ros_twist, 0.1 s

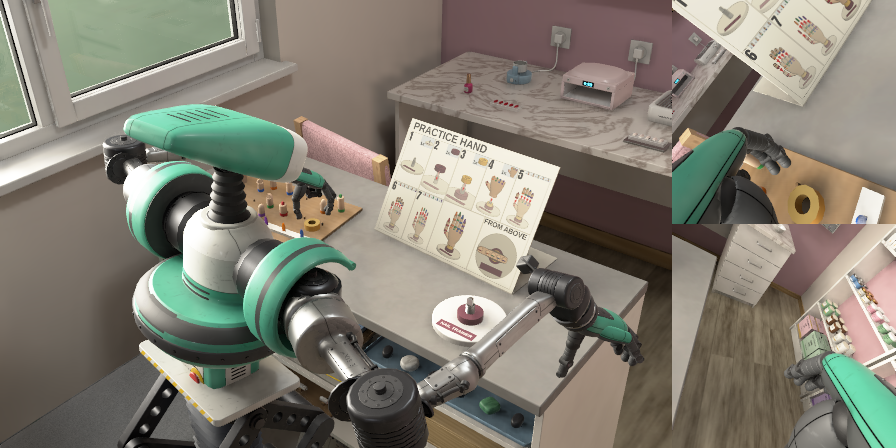R 383 -542 170, 1 0 -100, 94 -34 1, 96, tips 15 -12 123, 21 106 124, 4 106 125, -13 107 122, -28 104 102. L 481 322 56, 0 1 -100, -92 40 0, 60, tips 15 -10 125, 24 -84 125, 7 -85 125, -10 -40 66, -21 -39 60. Base. Camera -523 -998 1037, 54 66 -52, 75 -65 -5

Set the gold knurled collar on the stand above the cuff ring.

right_twist: {linear: {x: 0.000, y: 0.000, z: 0.000}, angular: {x: 0.00, y: 0.00, z: 0.00}}
right_gripper: {position: 0.096}
right_thumb: {thumb_x: 0.000, thumb_y: 0.000, thumb_z: 0.000}
right_index: {index_x: 0.000, index_y: 0.000, index_z: 0.000}
right_middle: {middle_x: 0.000, middle_y: 0.000, middle_z: 0.000}
right_ring: {ring_x: 0.000, ring_y: 0.000, ring_z: 0.000}
right_little: {little_x: 0.000, little_y: 0.000, little_z: 0.000}
left_twist: {linear: {x: 0.002, y: -0.013, z: -0.097}, angular: {x: -0.04, y: -0.01, z: 0.28}}
left_gripper: {position: 0.059}
left_thumb: {thumb_x: 0.000, thumb_y: 0.000, thumb_z: 0.000}
left_index: {index_x: 0.000, index_y: 0.000, index_z: 0.000}
left_middle: {middle_x: 0.000, middle_y: 0.000, middle_z: 0.000}
left_ring: {ring_x: 0.000, ring_y: 0.000, ring_z: 0.000}
left_little: {little_x: 0.000, little_y: 0.000, little_z: 0.000}
cmd_vel: {linear: {x: 0.000, y: 0.000}, angular: {z: 0.00}}
